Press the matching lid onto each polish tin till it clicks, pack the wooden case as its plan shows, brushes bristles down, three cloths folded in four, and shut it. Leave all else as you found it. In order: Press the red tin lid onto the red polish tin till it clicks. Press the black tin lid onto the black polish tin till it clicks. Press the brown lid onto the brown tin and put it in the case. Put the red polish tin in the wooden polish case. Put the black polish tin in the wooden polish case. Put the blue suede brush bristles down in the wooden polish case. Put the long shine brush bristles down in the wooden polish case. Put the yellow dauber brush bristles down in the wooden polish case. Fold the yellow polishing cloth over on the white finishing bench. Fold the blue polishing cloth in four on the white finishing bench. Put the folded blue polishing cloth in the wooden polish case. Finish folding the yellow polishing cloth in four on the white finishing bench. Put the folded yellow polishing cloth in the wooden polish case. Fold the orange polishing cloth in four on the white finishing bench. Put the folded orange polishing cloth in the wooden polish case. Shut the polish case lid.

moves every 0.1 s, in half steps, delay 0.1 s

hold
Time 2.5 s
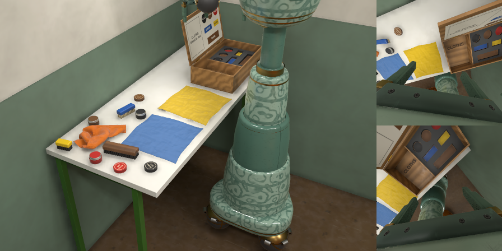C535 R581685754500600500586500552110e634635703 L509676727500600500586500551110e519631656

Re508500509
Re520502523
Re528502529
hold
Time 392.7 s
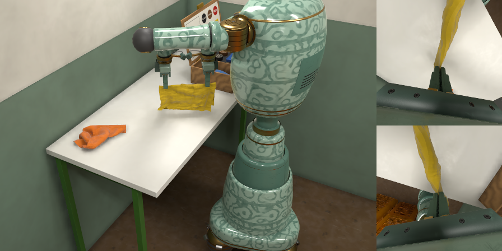C535 R521732661500600500502500600002e562677722 L474732660500600499499499400002e462647595

R493500471500532500500 L495498525500534500500
R492500469500532500500e488502474 L496500523500532500500
R489500470500534500500 L499500523502532501500
R488500468500534500500 L500500524502534501500
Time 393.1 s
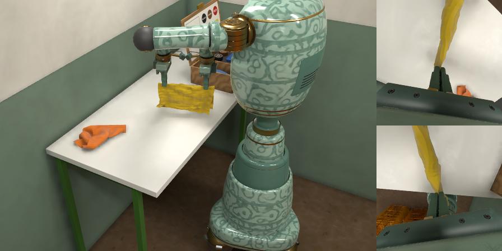C535 R519732655500600500526500596002e559677717 L473732665500600500475500403002e462648599

R488500471499532502500 L502500523500534500500
R488500474499530502500 L500500521500530500500
R490500478500526500500 L501500517500524500500
R493500484500518500500 L502500513500518500500
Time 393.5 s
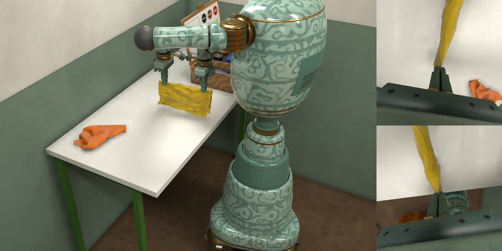C535 R517732650500600500545500589002e556675712 L473732669500600499456500410002e462649603

R496500489500510500500 L502500507500512500500
R500500494500506500500
L500500503
hold
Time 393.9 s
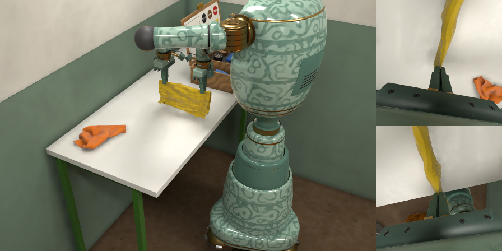C535 R516733649500600500549500587002e555675710 L473733670500600499453500412002e462649605

hold
L501498498
hold
hold
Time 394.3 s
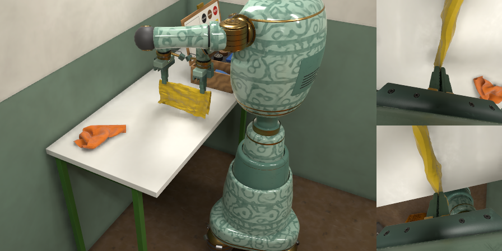C535 R516733649500600500548500587002e555675710 L473733670500600500453500412002e462649605

hold
hold
hold
hold
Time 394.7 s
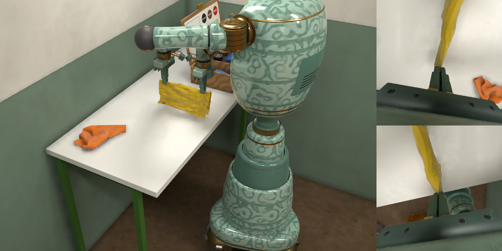C535 R516733649500600500548500588002e555675710 L473733670500600500453500412002e462649605

hold
hold
R502502501 L502502504
R503506505497500500500 L505506507499500502500e501496514
R508512512496500502500 L508512512497500503500
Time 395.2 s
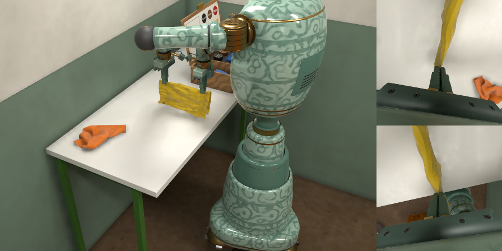C535 R516733649500600500548500588002e556676711 L473733670500600499453500412002e463649606

R511516518495500503500 L510516519495500503500
R515522523495500503500 L513522522493500502500
R513524524495500503500 L515522526495500503500
R515526526493500505500 L515524526493502505500
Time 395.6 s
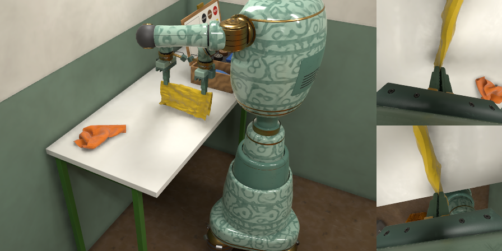C535 R519737653498600496548505588002e560680717 L475737674498600496453495412002e464651614

R515524526493500505500 L515526526493502505500
R516526527492500503500 L516526527493500505500
R515526526493500502500 L516524527495500503500
R515526526495500503500 L515524526495500503500
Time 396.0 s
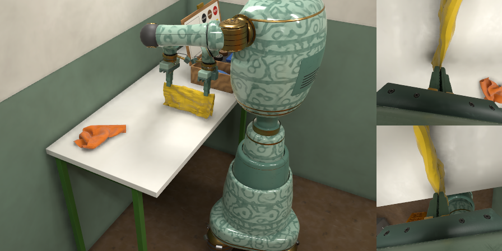C535 R521742658495599490548511587002e567685723 L478742680495599491453489413002e467654624

R515524526493500505500e539528525 L515524526493500505500
R515524526493500505500 L515526526493500505500
R515526526492500503500 L515526526493500505500
R515526526492500503500 L515524526495500503500
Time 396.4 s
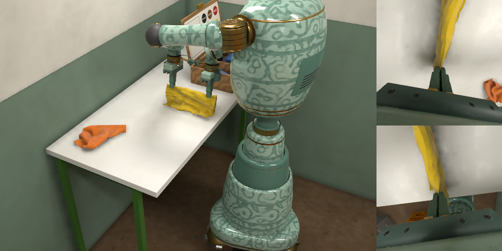C535 R524748664492599486547516587002e575690729 L481748686492599486453484413002e472658633

R515526526493502505500 L515524526495500503500
R516526524493502505500 L516526527493500505500
R518526526493500505500 L516526527493500505500
R516526527493500505500 L515526526493500505500
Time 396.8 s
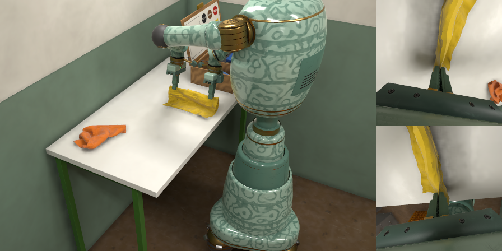C535 R527753669490597480547522585002e584694733 L484753691490598481453478414002e478663642

R515524526495500503500 L513524524493500505500
R515524526493500502500 L515524526493500505500
R515524526492500503500 L515524526495502503500
R515526526493500505500 L515526526495502503500
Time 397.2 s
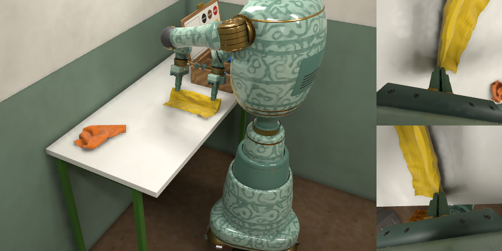C535 R530759675487596476546527584002e592696737 L487759697487596476454472416002e486669650

R515526526493500505500 L515526526493500505500
R515522523493500505500 L513522524493500505500
R512518520495500503500 L512518520495500503500
R507514514496500502500 L510512513
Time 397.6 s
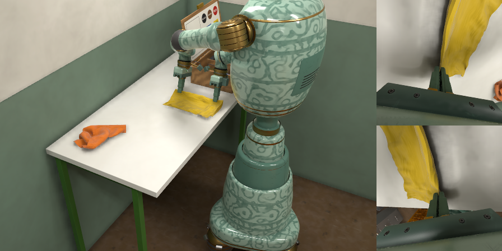C535 R533764680484594471545533583002e599697739 L490764702484594471455467417002e498675657

R505508507 L506508508499500502500
R503504503 L502504504
R502500501
hold
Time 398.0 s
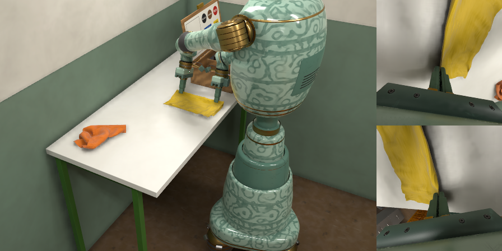C535 R534765682484594470545534583002e601698739 L491765704484594470455466418002e501676658

hold
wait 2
R502500501503500500500 L502500501503500500500
R503500505504500498500 L502500504505500497500
R506500508507500495500 L502500507507500495500
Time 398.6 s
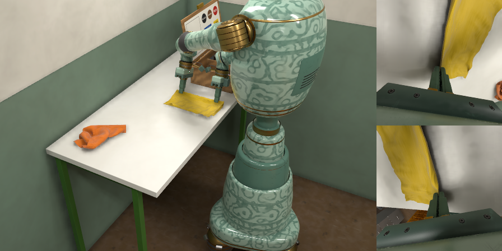C535 R534765682485595471545533583002e600697739 L491766704485595472455468417002e500676658

R507502511510502495500 L502500507510500495500
R507502511510502495500 L503502508510500495500
R507502511511500493500 L503502508511500493500
R508500512511500493500 L506502508511502493500
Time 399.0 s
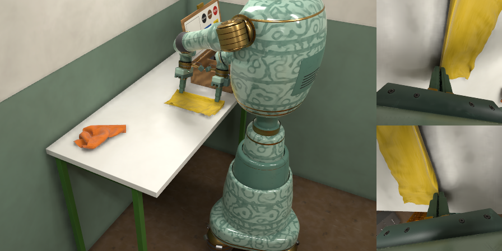C535 R536766685488597478547525585002e599697740 L492766706488597478453475415002e497676656

R507500511510500495500 L505502507511502496500
R506500508508500497500 L503502505508500497500e488492495
R505502507505500497500 L502500504505500497500
R503500503504502498500 L500500503504500498500
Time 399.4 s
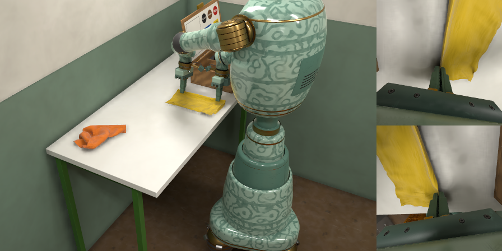C535 R537766687491598483547519586002e597696740 L492766707491598484452481414002e494674654

R502500501 L502500501
R502500501501500498500
hold
hold
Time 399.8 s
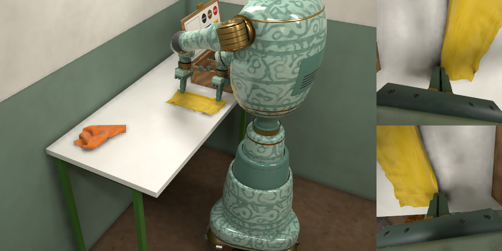C535 R537766687492598485548517586002e597696740 L492767707491598485452483414002e494674654

R500492497 L500492500501500498500
R500484497503500500500 L500484500503500497500
R500472497504498498500 L500472500505498497500
R500462497507498495500 L501462498507498495500
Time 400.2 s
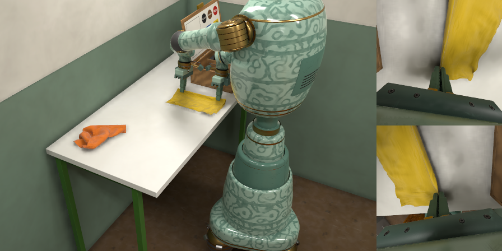C535 R537764687492599486548516586002e596694740 L492765708492599486452484414002e491672653

R498452496510498495500 L501450498510498495500
R498444496511496493500 L500444500510498495500
R500442497510496495500 L502442501508498494500
R501442498508498497500 L503442503507498495500
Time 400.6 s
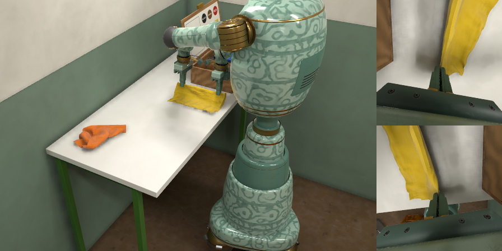C535 R537754686496600492546509588002e589688742 L493754707496600493453491412002e483665648

R502442501505500497500 L503440503505498497500
R502442501505500497500 L503440503505500497500e481458492
R503440503505500497500 L502440504
R503442503505500497500 L503442503503500497500
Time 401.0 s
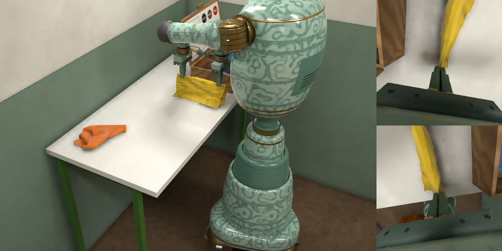C535 R537740687497600497546504589002e584680744 L493740708498600497454497412002e479656645

R503448503504500495500 L503448503504500498500
R503456503504500495500 L503454503504500498500
R502466501 L502468501503500497500
R502478501 L502480501
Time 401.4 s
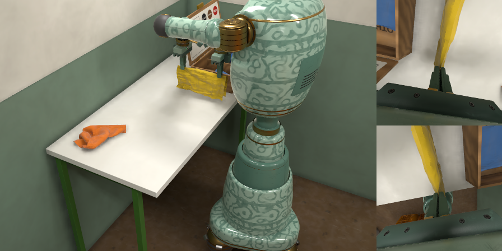C535 R537731687500600500546501589002e580672746 L493732709500600500454499411002e476651643

L502490501
hold
hold
hold
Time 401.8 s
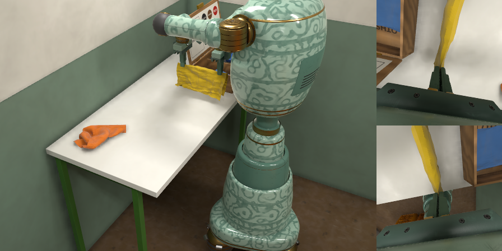C535 R538730688500600500546500589002e580671746 L494730709501600500454500411002e476650643

hold
hold
hold
hold
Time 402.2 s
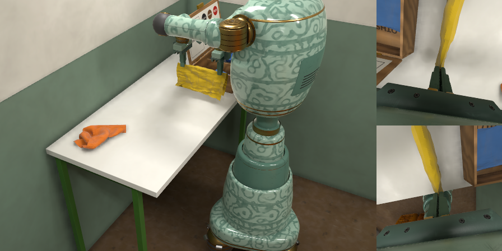C535 R538730687500600500546501589002e580671746 L494730709501600500454500411002e476650643

hold
hold
hold
hold
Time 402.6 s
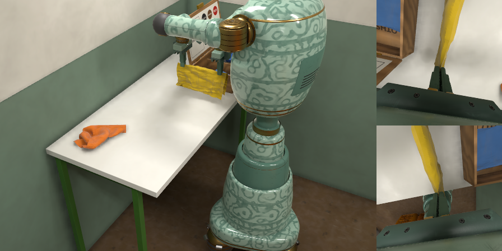C535 R538730687500600500546501589002e580671746 L494730709501600500454500411002e476650643

hold
hold
hold
hold
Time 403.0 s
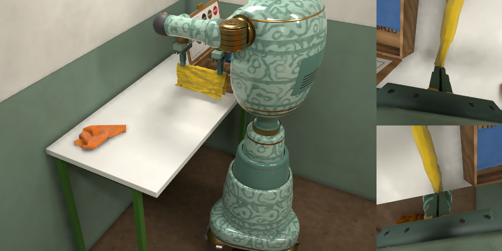C535 R538730687500600500546501589002e580671746 L494730709501600500454500411002e476650643

hold
hold
hold
hold
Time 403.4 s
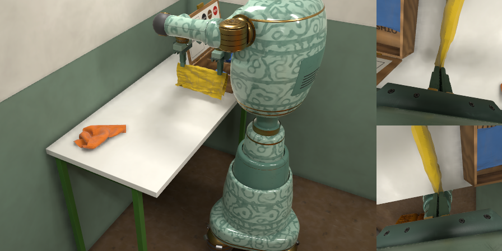C535 R538730687500600500546501589002e580671746 L494730709501600500454500411002e476650643

hold
hold
hold
hold
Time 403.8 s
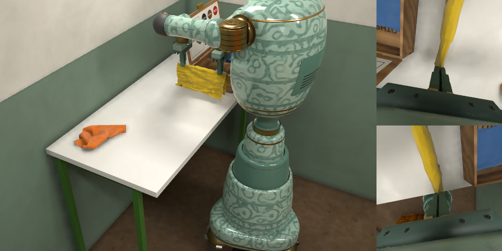C535 R538730687500600500546501589002e580671746 L494730709501600500454500411002e476650643

hold
hold
hold
R498502496503500500500 L498502496
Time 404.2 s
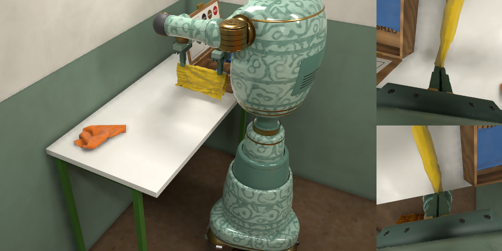C535 R538730687500600500546501589002e580671746 L494730709501600500454500411002e476650643

R497506495 L498506493503500500500
R493512489504500498500 L495512488504500498500
R492516482505500497500 L492518482504500498500
R490522478505500497500e477516472 L490522478506500500500
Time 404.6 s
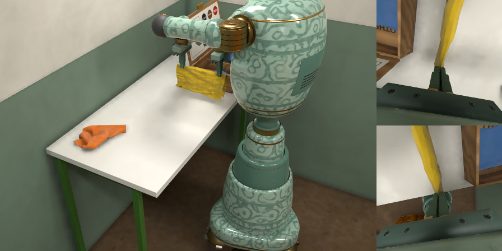C535 R536733685501600503546497589002e577672743 L492733706501600502454503411002e474652640

R488526477505500497500 L487526476507500498500
R488528477505500497500 L490528475505500497500
R487528476504500498500 L490530475504500498500
R487528476504500498500 L487528476504500498500
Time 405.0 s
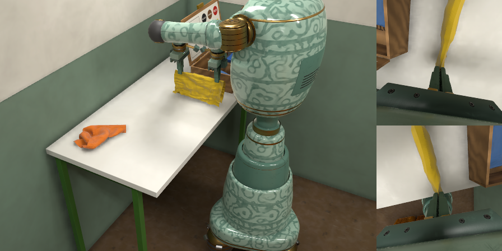C535 R533739680504600506546493588002e572676737 L490739701503600506454507412002e471656634

R490530475 L487530476504500498500
R490530475504500498500 L487530476504500498500
R488530477 L490530475
R487530476503500500500 L488528477504500498500
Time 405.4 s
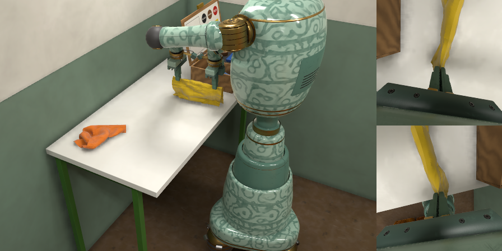C535 R531745675505600508546490588002e569679730 L487745696504600509454509412002e470660628

R487528476503500500500 L487528476
R490528475504500498500 L487528476504500498500e492508475
R490528475504500498500 L488530474e494510476
R488530477 L488530474503500500500
